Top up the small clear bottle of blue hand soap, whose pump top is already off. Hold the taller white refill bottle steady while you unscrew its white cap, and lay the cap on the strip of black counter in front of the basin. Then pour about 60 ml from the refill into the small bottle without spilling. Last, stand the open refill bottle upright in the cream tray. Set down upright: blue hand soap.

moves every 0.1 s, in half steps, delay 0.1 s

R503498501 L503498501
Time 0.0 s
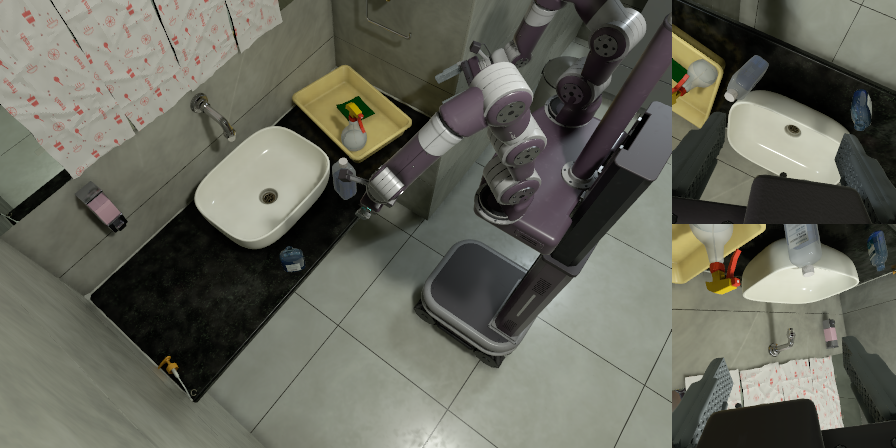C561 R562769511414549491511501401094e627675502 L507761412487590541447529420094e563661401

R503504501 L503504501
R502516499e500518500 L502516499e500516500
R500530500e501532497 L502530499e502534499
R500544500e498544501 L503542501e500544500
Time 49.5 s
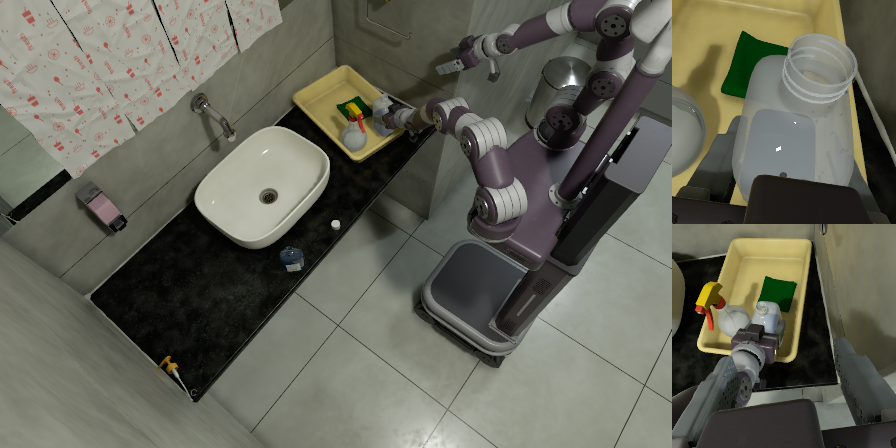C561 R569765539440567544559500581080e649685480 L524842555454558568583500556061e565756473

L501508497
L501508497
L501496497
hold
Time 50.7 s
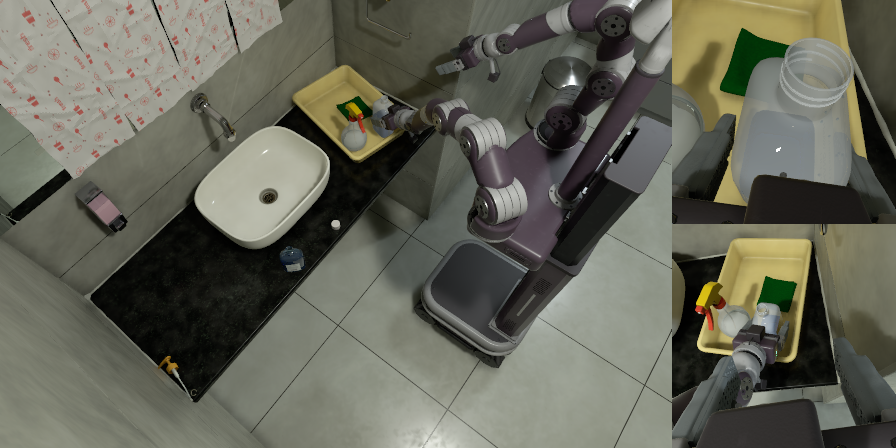C561 R569765539440567544559500581080e649685480 L524843555454558568583500556079e565757473

L501500497
hold
hold
L508490489
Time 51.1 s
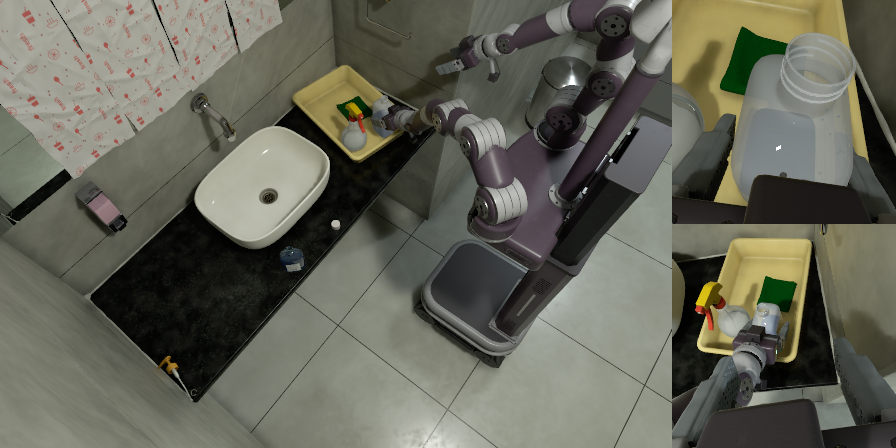C561 R569765539440567544559500581080e649685480 L524843555454558568583500556079e565757473

L517478476
L527464460
L538452445
L543444438
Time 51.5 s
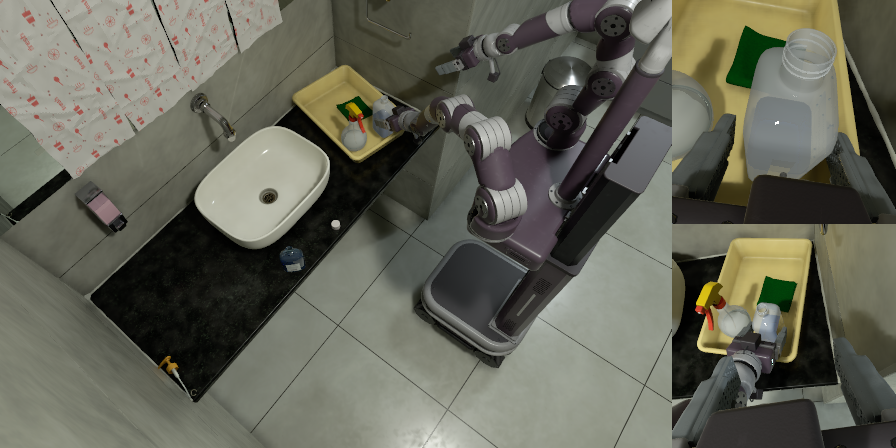C561 R569765539440567544559500581080e649685480 L527840551454558568583500556079e567751471

L544444436
L538454445
L527466460
L515480477
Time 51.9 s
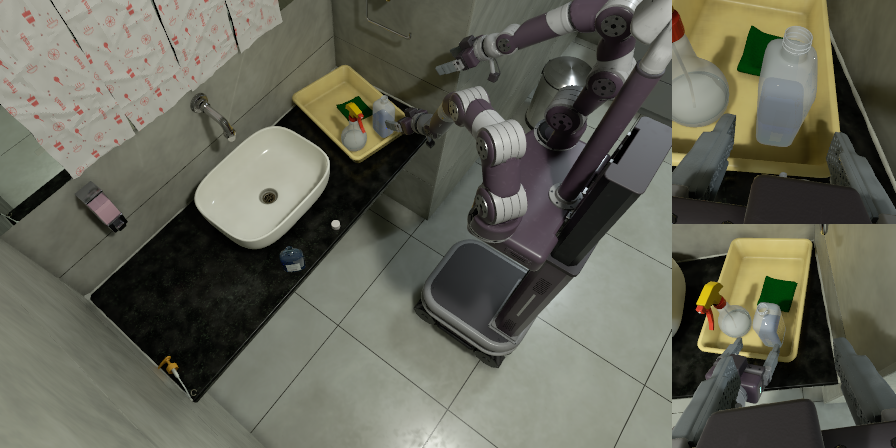C561 R569765539440567544559500581080e649685480 L537828537454558568583500556079e572736464

hold
L501496497
hold
hold
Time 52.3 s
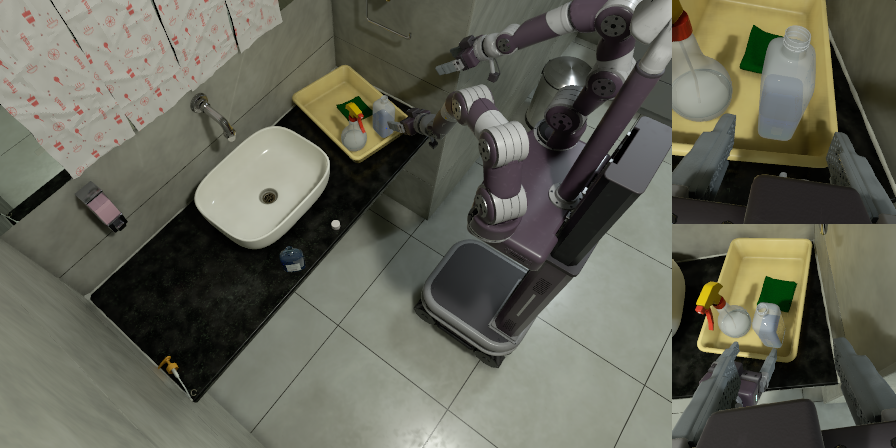C561 R569765539440567544559500581080e649685480 L538826535454558568583500556079e573733462

hold
hold
hold
hold
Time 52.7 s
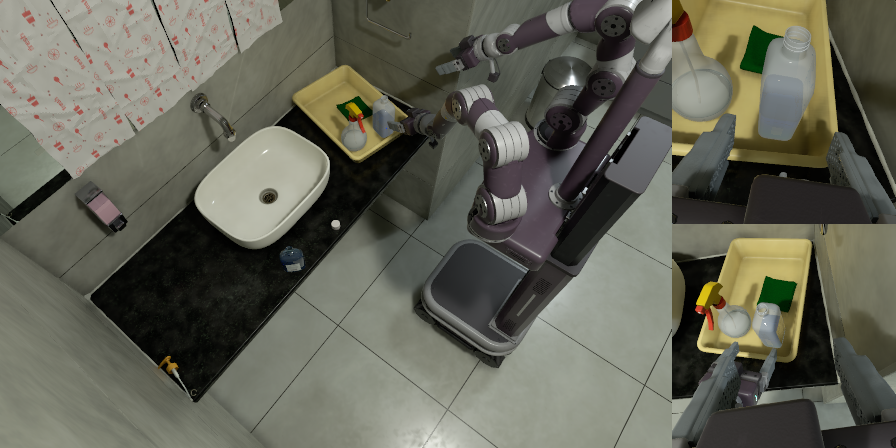C561 R569765539440567544559500581080e649685480 L538826535454558568583500556079e573733462

hold
hold
hold
hold
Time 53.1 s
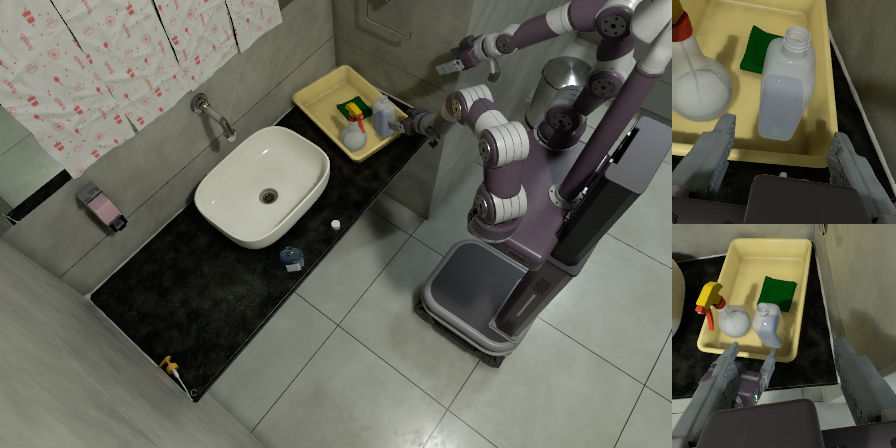C561 R569765539440567544559500581080e649685480 L538826535454558568583500556079e573733462

hold
hold
hold
hold
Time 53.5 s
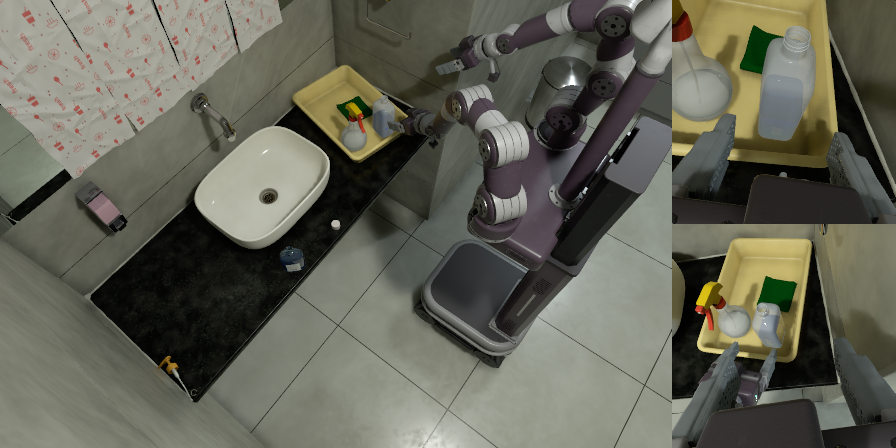C561 R569765539440567544559500581080e649685480 L538826535454558568583500556079e573733462

done
